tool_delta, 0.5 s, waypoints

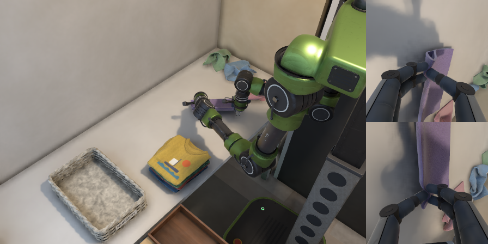R 272 1180 1256, -3 82 58, -6 -58 81, 0, tips 0 -6 142, 12 7 144, -12 6 144. L 89 1179 1244, -3 86 52, -5 -52 85, 0, tips 0 7 142, 12 -6 143, -12 -7 144. Base. Camera 2050, 1 72 70, 100 -1 0

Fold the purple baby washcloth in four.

R500464501496500501500t500521486i500482491m500483491 L500465504497500500500t500478486i500516491m500517491 B500500500
